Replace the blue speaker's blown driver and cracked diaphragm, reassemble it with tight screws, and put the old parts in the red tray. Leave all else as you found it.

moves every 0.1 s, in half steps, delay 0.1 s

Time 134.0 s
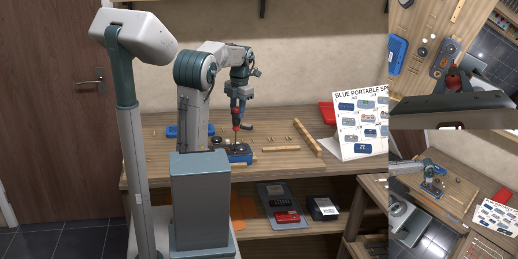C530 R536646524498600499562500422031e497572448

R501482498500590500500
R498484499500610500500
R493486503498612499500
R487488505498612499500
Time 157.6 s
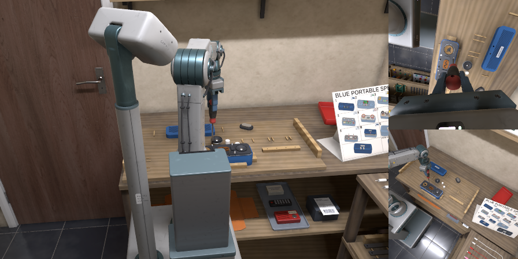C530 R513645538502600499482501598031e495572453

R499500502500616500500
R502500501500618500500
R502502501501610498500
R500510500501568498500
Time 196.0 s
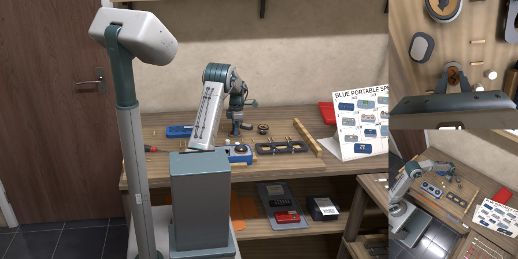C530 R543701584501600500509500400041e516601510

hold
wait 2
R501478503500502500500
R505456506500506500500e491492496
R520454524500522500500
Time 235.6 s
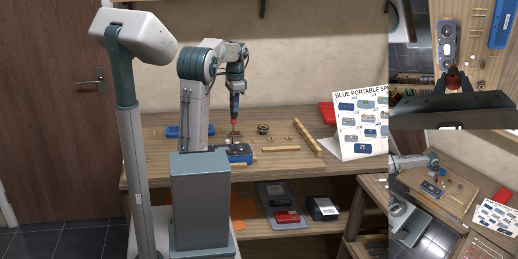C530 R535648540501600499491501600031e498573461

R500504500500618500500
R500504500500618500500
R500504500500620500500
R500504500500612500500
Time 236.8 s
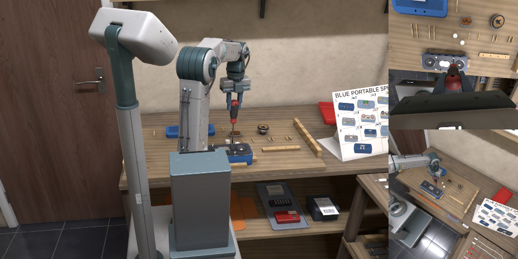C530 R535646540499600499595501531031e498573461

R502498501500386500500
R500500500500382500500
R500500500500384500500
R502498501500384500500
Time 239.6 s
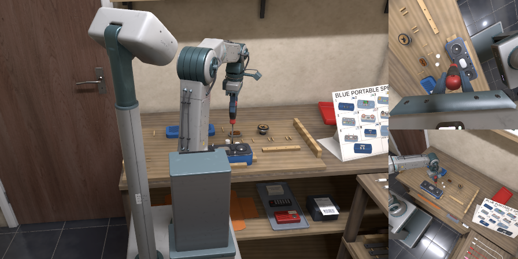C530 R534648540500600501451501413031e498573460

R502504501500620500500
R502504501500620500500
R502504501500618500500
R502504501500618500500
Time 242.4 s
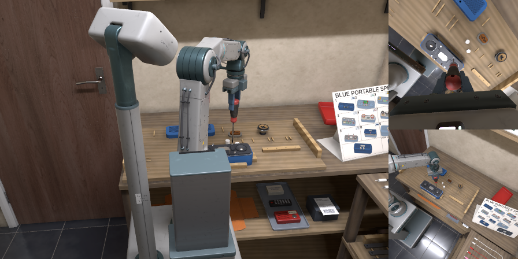C530 R535646540500600499550501586031e498573461

R499500502500382500500
R502500501500382500500
R500498500500384500500
R500498500500384500500
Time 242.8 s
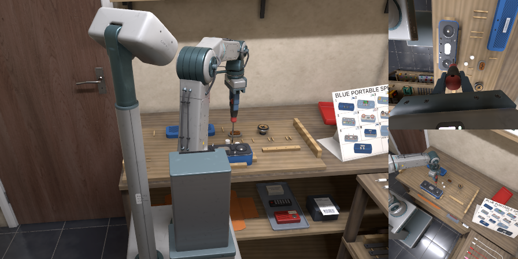C530 R535646540501600499465501594031e498573461

R500500500500382500500
R500500500500382500500
R498500499500382500500
R498500499500382500500
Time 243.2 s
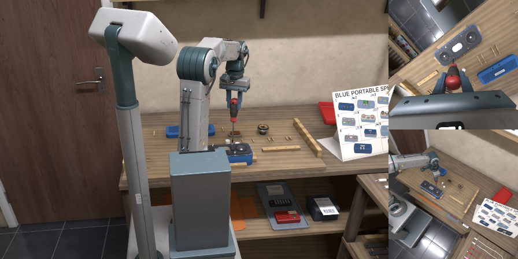C530 R535646540501600500406501533031e498573460

R500500500500384500500
R500498500500384500500
R498498499500382500500
R498498499500382500500
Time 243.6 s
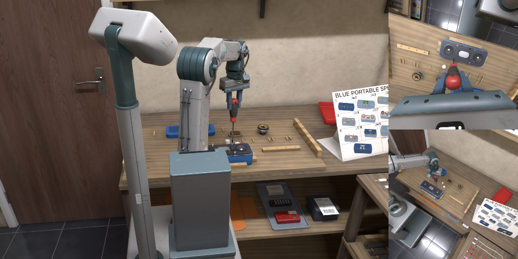C530 R535646540501600501414501448031e498573460

R498500499500382500500
R500500500502382501500
R501500498502384501500
R501502498500392500500
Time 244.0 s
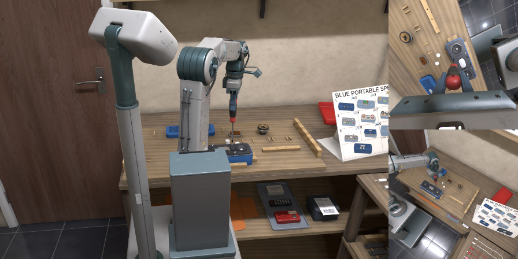C530 R534646540499600501486501401031e498573460

R500510500500432500500
R500518500500482500500
R500514500500544500500
R500506500500592500500
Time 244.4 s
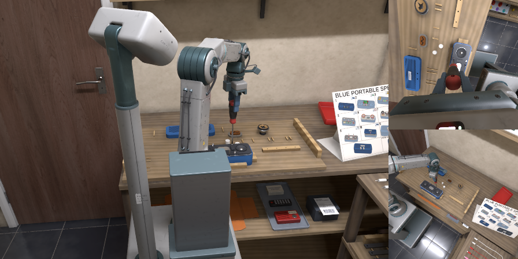C530 R534648540499600501535501406031e499573460

R501504503500614500500
R501504503500618500500
R499504502498620499500
R502504501500620500500
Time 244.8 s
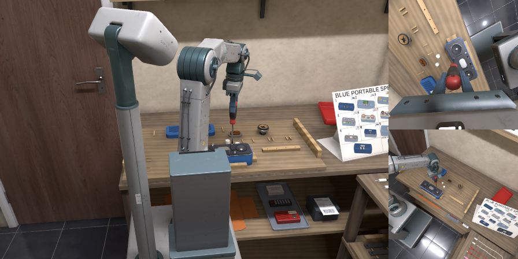C530 R534648540500600501451501413031e498573460

R502504501500618500500
R502504501500618500500
R502504501498620499500
R502504501500620500500
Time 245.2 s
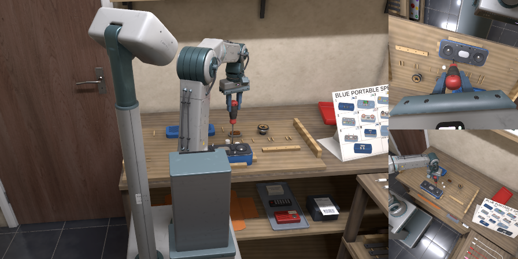C530 R534648540501600501402501483031e498573461

R503504499500618500500
R500504500498618499500
R500504500498620499500
R503504499500620500500
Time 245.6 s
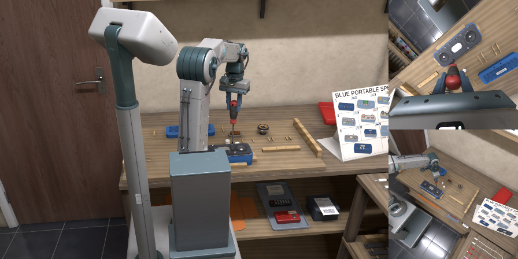C530 R534648540502600500424501565031e498573461

R503504499500618500500
R500504500500618500500
R500504500498620499500
R500504500500620500500
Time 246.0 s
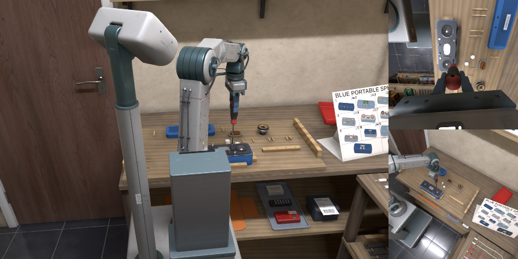C530 R535648540501600499502501600031e498573462

R500504500499618502500
R500504500500618500500
R498504499500620500500
R498504499500612500500
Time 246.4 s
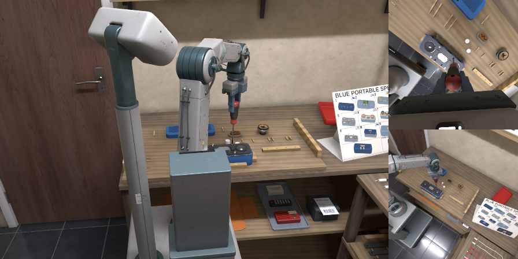C530 R535648540500600499571501570031e498573462

R500504500500570500500
hold
hold
R500504500500502500500
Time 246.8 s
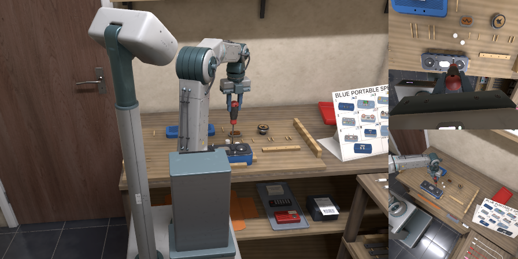C530 R535648540499600499597501525031e498573462

hold
hold
R499494502
R499484502500492500500
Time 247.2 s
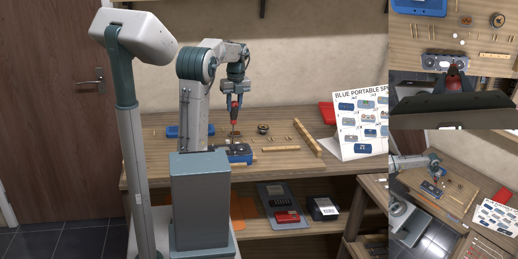C530 R535648540499600499597501524031e498573461

R500478500500454500500
R501482498500412500500
R500484500500392500500
R497486498500388500500
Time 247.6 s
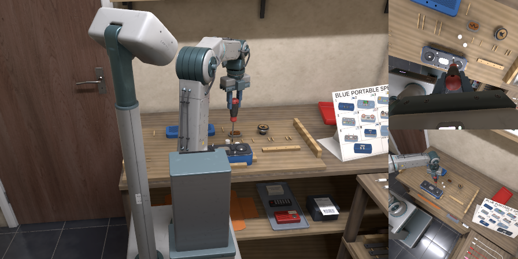C530 R535644540500600499577501564031e498573461

R491488492500388500500
R485490487500388500500
R480492484500388500500
R475496480500388500500
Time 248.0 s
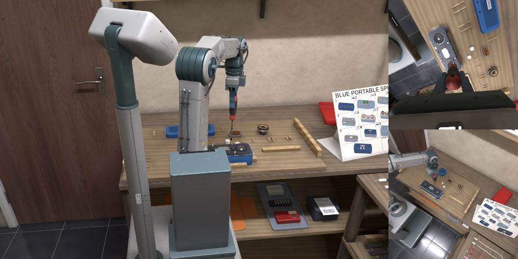C530 R533642538501600499514501599031e497573458

R473498476500388500500
R469498474500390500500
R468498473500390500500
R468498473500388500500
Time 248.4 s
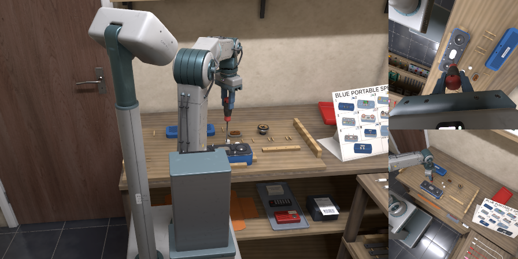C530 R526641533501600500428501570031e496572449

R469498471500388500500e489500463
R467498470500388500500e490500464
R468498473498388499500
R471498475500388500500
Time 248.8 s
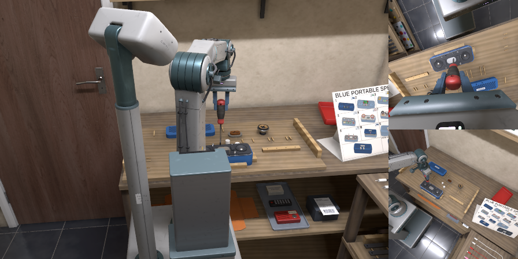C530 R519641527501600501400501493031e494572440

R476498479499388502500
R479498481500388500500
R485502487500390500500
R490504490500390500500
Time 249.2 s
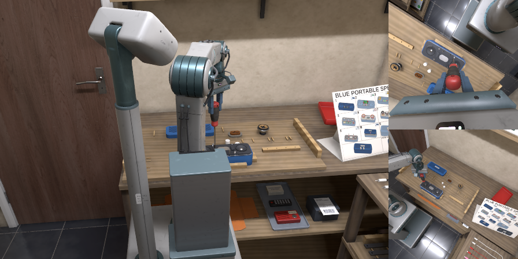C530 R514641522500600501439501421031e495572435

R495508494500388500500
R498510496500388500500
R501510498500388500500
R502510501500396500500
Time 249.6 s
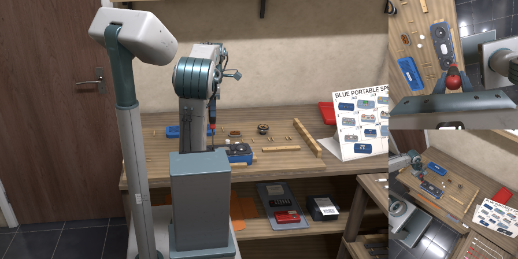C530 R512643521499600501518501402031e498573434

R500506500502434501500
R500502500
R500500500500496500500
hold
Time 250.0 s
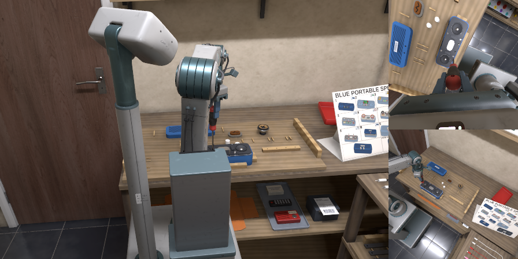C530 R513644521498600501555502416031e499573434

hold
R507502505
R510504510
R509504508499500502500
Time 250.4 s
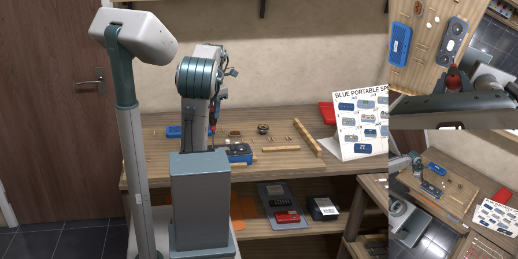C530 R513644522499600500555501417031e498572436

R505506503
R502514501
R500520500500508500500
R500514500500550500500
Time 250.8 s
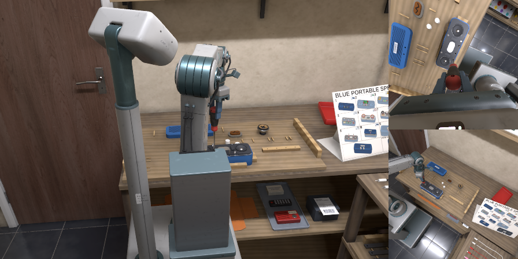C530 R514646523498600500555501417031e498572437

R500506500500594500500
R500506500498616499500
R500506500498620499500
R500506500500620500500
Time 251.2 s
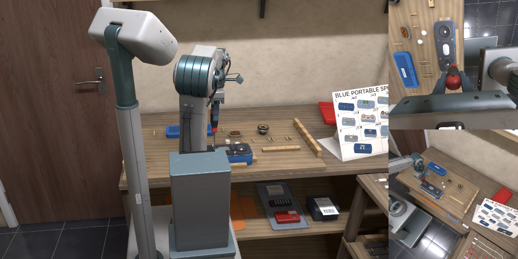C530 R514647523499600501489501401031e496572437

R500506500500620500500
R500506500498620499500
R500506500498622499500
R500506500500622500500
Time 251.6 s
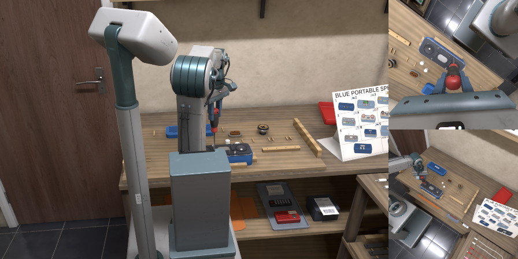C530 R514647523500600502416501446031e495572437

R500506500500620500500
R500506500498620499500
R500506500500622500500
R500506500500622500500
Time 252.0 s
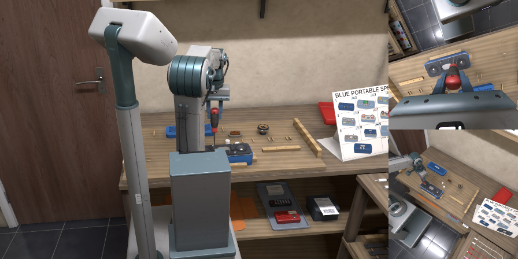C530 R514647522501600501402501522031e493572437

R500506500500620500500
R499506502498620499500
R499506502500620500500
R500506500500620500500
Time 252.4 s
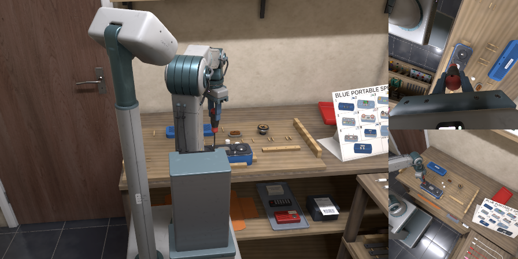C530 R514647522502600500456501590031e492572438

R500506500500622500500
R500506500500622500500
R500506500500620500500
R499506502500620500500
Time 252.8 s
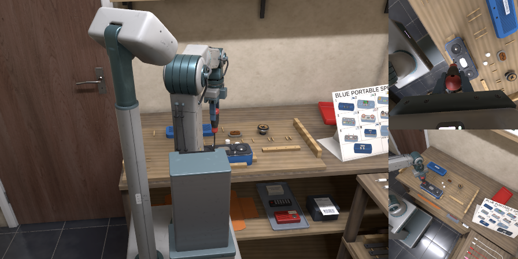C530 R514647522501600499553501585031e490572440

R499506502500612500500
R499506502500570500500
R500506500500526500500
R500506500500506500500
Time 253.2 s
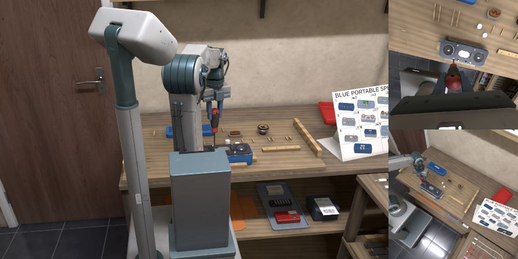C530 R514647523500600498593501536031e490572440

hold
R500504500
R500494500
R498486499500492500500
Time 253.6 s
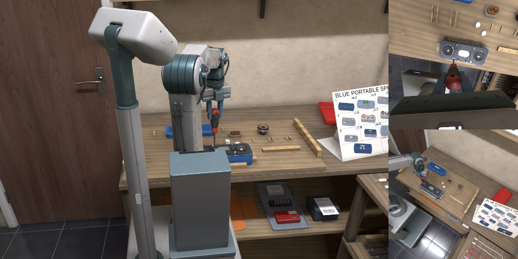C530 R514647523499600498594501535031e490572440

R498486499500450500500
R500494500500406500500
R502498501500388500500
R500500500500384500500
